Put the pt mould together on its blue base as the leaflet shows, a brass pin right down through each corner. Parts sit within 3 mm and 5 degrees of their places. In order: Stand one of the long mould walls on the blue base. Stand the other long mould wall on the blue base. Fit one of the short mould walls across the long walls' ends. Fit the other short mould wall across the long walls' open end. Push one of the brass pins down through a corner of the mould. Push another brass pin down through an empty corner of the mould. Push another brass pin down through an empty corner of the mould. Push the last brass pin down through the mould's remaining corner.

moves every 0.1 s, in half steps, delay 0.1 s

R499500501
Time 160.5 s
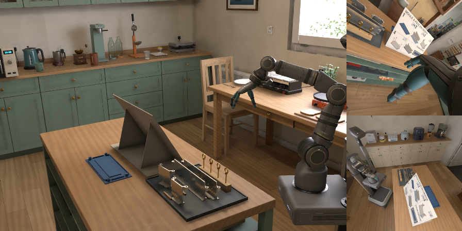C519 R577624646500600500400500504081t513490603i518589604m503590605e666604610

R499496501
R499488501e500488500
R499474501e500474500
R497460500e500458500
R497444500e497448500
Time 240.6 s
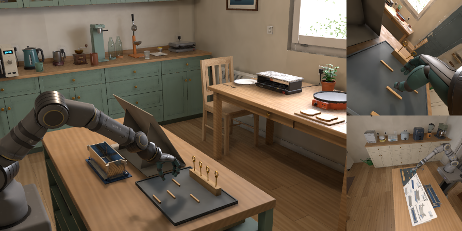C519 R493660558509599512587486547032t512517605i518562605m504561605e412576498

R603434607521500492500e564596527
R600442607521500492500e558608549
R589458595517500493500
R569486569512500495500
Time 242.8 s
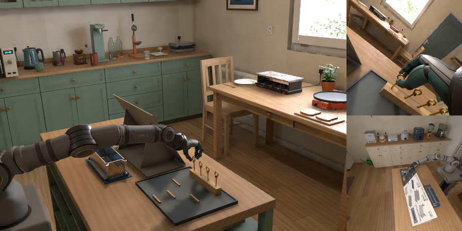C519 R516657584514595528585474545012t512526604i518550606m504551605e426606510

Rt500504500i500494500m500495500
Rt500504500i500495499m500495500
Rt500504500i500496499m500495500
Rt500502499i500497499m500500499
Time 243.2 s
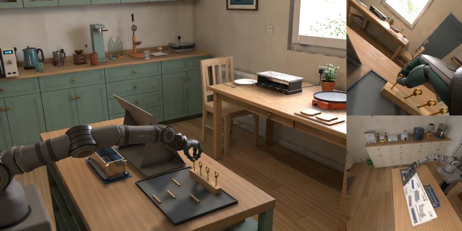C519 R516657584514595528585474545002t513530605i518544606m504545605e426606510

Rt501506498i500495499m500500499
hold
Ri499495498m500498499
R500496500
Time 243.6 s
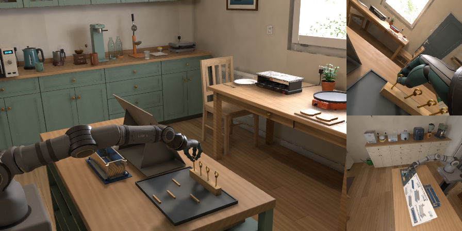C519 R516657584514595528585474545001t513530604i518543606m504545605e426606510

R500486500
R500472500
R500454500
R496442496
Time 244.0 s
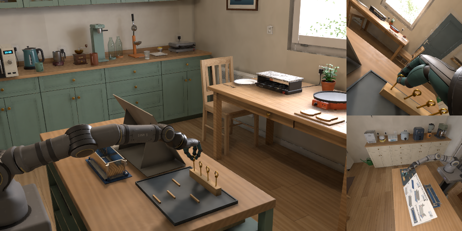C519 R516656584514595528585474545001t512530604i517543606m503545605e426605510

R475438486
R446442471499500501500
R411454456499500504500
R382466446
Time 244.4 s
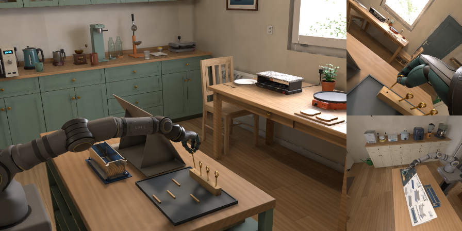C519 R513647583515595528585474545001t512530604i517543605m503545605e424598507

R361476452499500507500
R346482465498502509500
R342482491499502510500
R344480517499502510500
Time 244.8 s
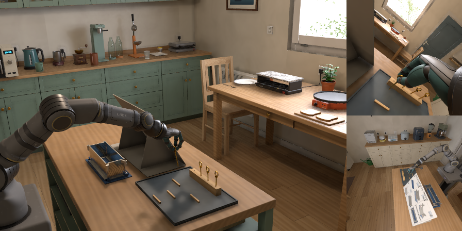C519 R494642576513595528586476545001t512530604i517543605m503545605e412577500

R351480542499500510500e398432530
R356478562499500510500e410450535
R365478580498500509500e424466537
R371478594499500507500e439478539
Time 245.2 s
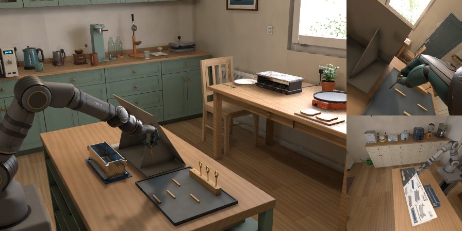C519 R471639580508596527587480545001t512530604i517543605m503545605e396564504

R379478604499500507500
R386480610499500507500
R392480616499500507500
R395480621499500507500
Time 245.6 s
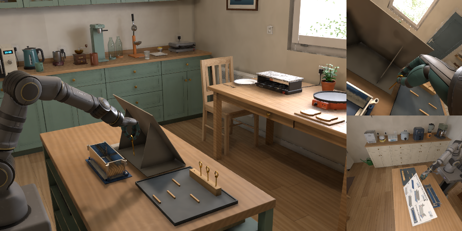C519 R452636595505596527588483545001t512530604i517543605m503545605e388562510

R400480625500500506500
R403480628500500506500
R409480630500500506500
R411482630500500506500
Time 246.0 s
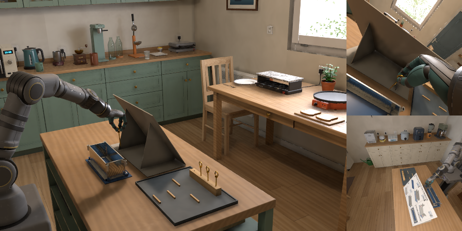C519 R436633614502597526588486545001t512530604i517543605m503545605e387564519

R416486628500500506500
R421496622500500506500
R429510611
R441526594502500504500
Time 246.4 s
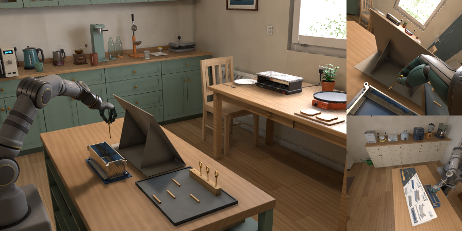C519 R423631634499597526589489545001t512530604i517543605m503545605e388572532

R459536565
R475538540
R490528518
hold
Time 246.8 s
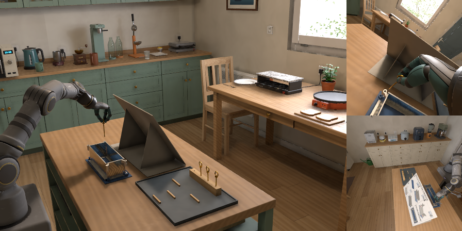C519 R415635646497597526589491545001t512530604i517543605m503545605e386581542

hold
Rt500507498i500497499
hold
hold
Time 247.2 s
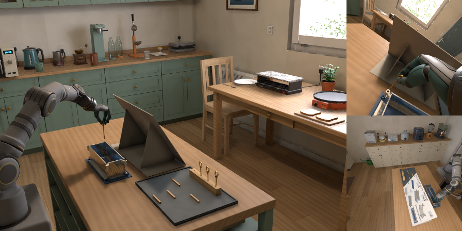C519 R415637647497596526589491545001t512530604i517543605m503545605e386582544

hold
R501502499499504499500
R500504497499508499500
R500508497497512497500
R500508497498512496500
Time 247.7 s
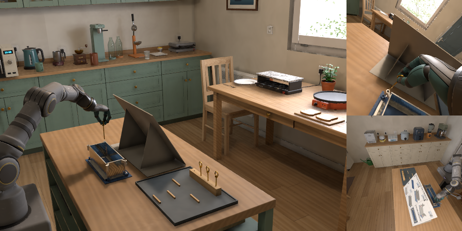C519 R414638647498597526590490543001t512531604i518543606m503545605e386582544

hold
hold
hold
R501500499500502500500
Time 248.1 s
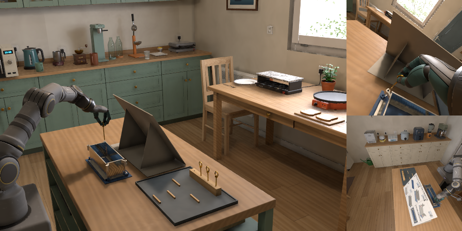C519 R414639647501597525591489539001t512531604i518543606m503545605e384583545

hold
hold
hold
R501498496e508500497
R501500496501500501500
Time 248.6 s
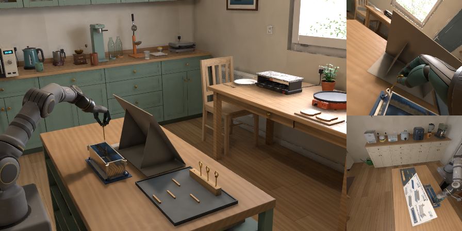C519 R414639647501597525592489538001t512531604i518543606m503545605e384584546

R501504496
R501510496
R500518497
R500526497t502506498i500496499
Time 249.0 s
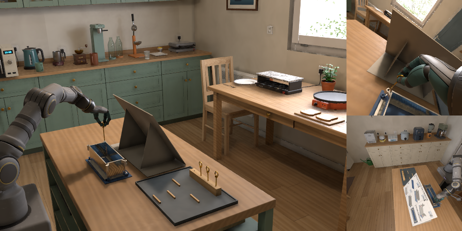C519 R414640647501597525592489538001t512531604i518543606m503545605e385583545

R501540499
R501552499
R501562499
R501566499
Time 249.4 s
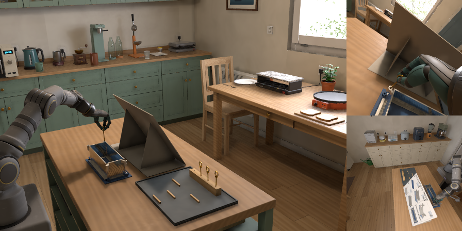C519 R414645647501597526592489538001t513531604i518543606m503545605e385585546

R500558497
R500550497
R500536497
R501524499
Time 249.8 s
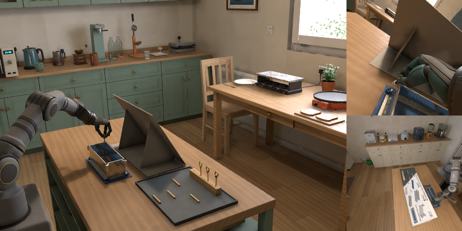C519 R414654647500597525592489538001t513531604i518543606m503545605e385587548

R501514499
hold
hold
hold
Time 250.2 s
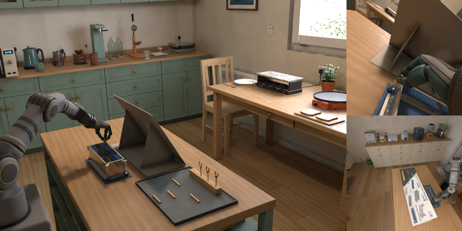C519 R414657647501597526592489538000t513531604i518543606m503545605e385588548

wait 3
Rt500503499i500498499m500499500
Rt499500500i500501500m500499500
Rt500499500m500501500
Rt500499500i500503501m500502500
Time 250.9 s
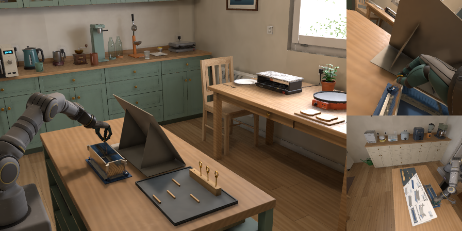C519 R414657647501597526592489538001t513530604i518543606m503545605e385588548

Rt500498500i500504501m500503500
Rt500498500i500507502m500504500
Rt500492500i500512500m500509500
Rt500487500i500516500m500512500
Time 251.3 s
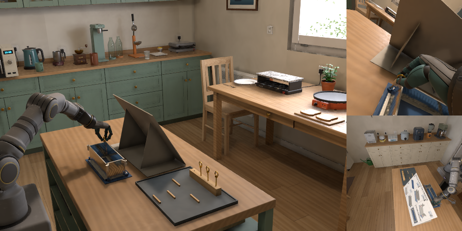C519 R414658647501597525592489538008t512527604i518547607m503549605e385589548

Rt500489500i500514499m500512500
Rt500495500i500508499
hold
Rm500501500
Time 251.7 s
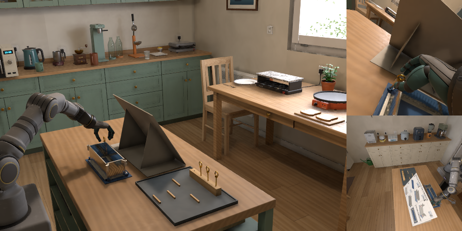C519 R414658647501597525592489538032t512516604i518561606m503561605e385588548

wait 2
R501490499
R503476497
R514464478499500499500
R535462445497500497500
R558468410496498496500
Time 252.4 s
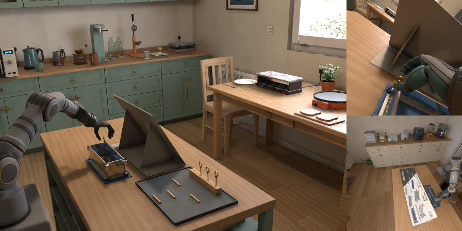C519 R414655646501597525592489538032t513517605i518561606m503562605e385587548

R577478383494498495500
R587486369493498493500
R592492363491498495500e516436418
R597494364490498494500e514446421
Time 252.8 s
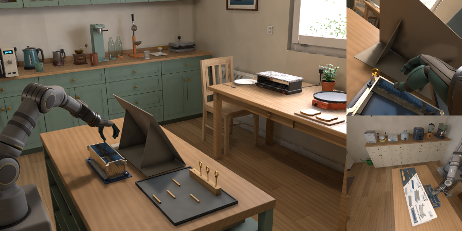C519 R424651632503597523591488539032t513517605i518561606m503562605e387576538

R601496365490500494500e513456428
R605496369490500494500
R610496373490500494500
R614496377491498492500
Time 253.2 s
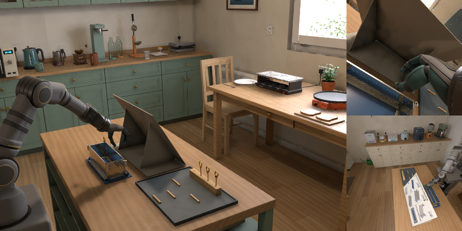C519 R439651611506598519590486541032t513517605i518561606m503562605e389569526

R618496382491498492500
R624496388491498492500
R630494396491500492500
R636494404491498492500
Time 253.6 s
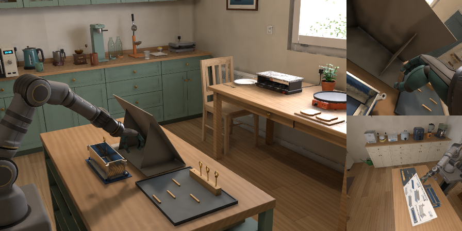C519 R457650593510599514589485542032t513517605i518561606m503562605e392566519

R642494412491500492500
R648494423491498492500
R653494433491498492500
R657494447491498492500
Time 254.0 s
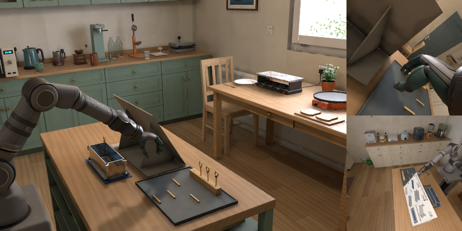C519 R478649579514599509588483544032t513517605i518561606m503562605e400569514

R660494458491498492500
R660494471492500491500
R658496482494500492500
R637502488494500492500
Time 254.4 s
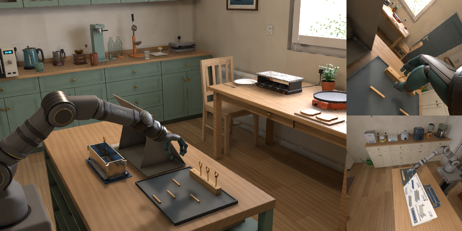C519 R502648572518598504587482545032t513517605i518561606m503562605e414581509

R604512491
R565516493
R532512497
hold
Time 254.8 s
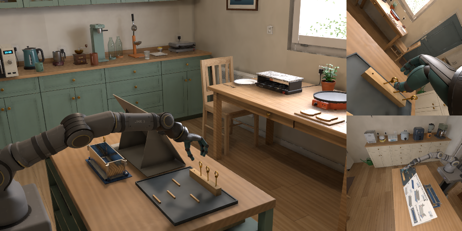C519 R520649571520598502587481546032t513517605i518561606m503562605e424599513

hold
hold
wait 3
R500502500503498497500t500505500i500494500m500495500
R499506499505498497500
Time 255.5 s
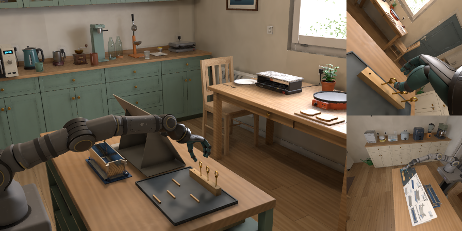C519 R522650571521598502587481546032t513517605i518561606m503562605e424602514

R499520499510496495500t500505500i500494500m500495500
R499532499512496495500t500505500i500494500m500495500
R500536497t500504500i500494500m500495500
R499534499t500504500i500494500m500495500
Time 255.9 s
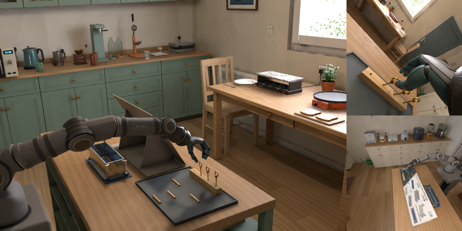C519 R522653571523597506586477546020t513522605i518554606m503556605e424601512

Rt500504500i500493500m500495500
R499512499t500505500i500493500m500495500
Rt500505500i500493499m500495500
Rt500505500m500495500
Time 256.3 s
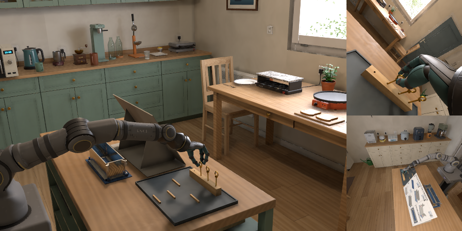C519 R521657571524597508585475547008t513527605i518547606m503550605e425601511

Rt500505500m500495500
Rt500501499m500499499
Rt500505498i499495498m500499498
hold
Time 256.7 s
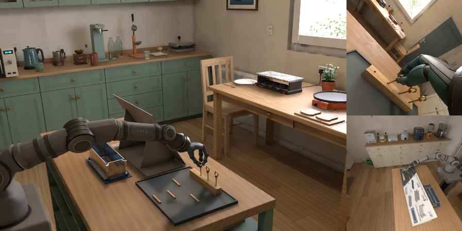C519 R521657571524597508585475547002t513531605i518544606m503546606e425601511

Rt501506498m500498499
hold
R501496499
R501486499t501505499
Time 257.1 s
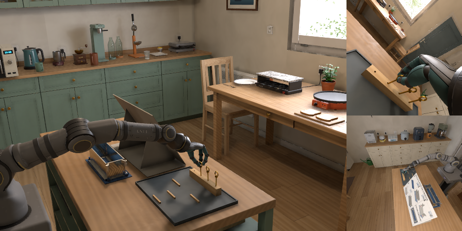C519 R521657571524597508585475547001t513531604i518543605m503547605e425601511

R500472500
R499452499
R499440499e495482490
R489430498e491466486
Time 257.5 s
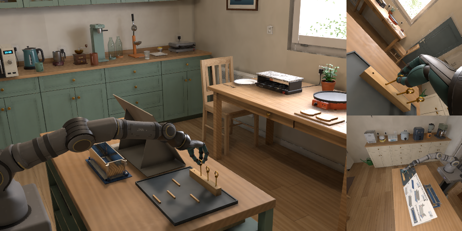C519 R521654571524597508585475546001t513531605i518543605m503546605e424600511

R474426499500502500500e484448485
R445430502e466418481
R418440502499504501500e448398480
R388456502497506503500e428382484
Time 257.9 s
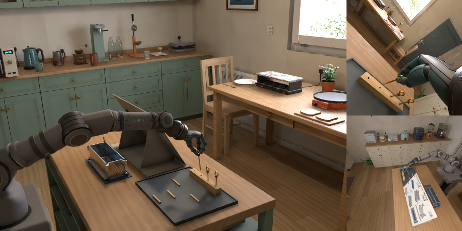C519 R518643571524597508585475546001t513531605i518543605m503546605e422593508

R366470504498506506500e409380494
R352482508498508506500e397388505
R344490514498508506500
R341494525498510506500
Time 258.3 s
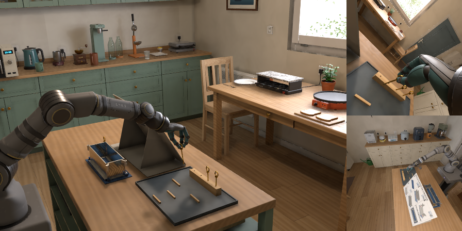C519 R500638572523597507587476544001t513531605i518543605m503546605e410575507

R342494536498510506500
R346494550498508506500
R349494562498508506500
R353494570498508506500
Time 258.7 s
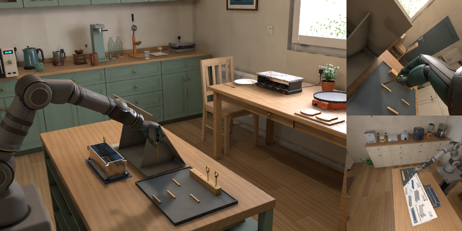C519 R476637577521598505589479540001t513531605i518543605m503546605e394564510

R357494577498508506500
R360492582498508506500
R365492589498508506500
R367492593498508506500
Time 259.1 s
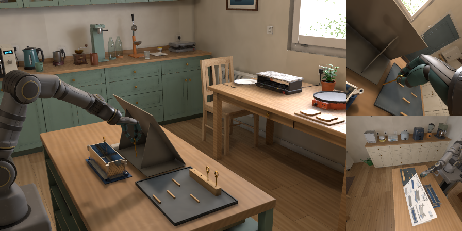C519 R454636588518598503591482536001t513531605i518543605m503546605e386561513

R370492599498508506500
R373494601498508506500e502526558
R376492604499508504500e504534568
R377494605500508506500
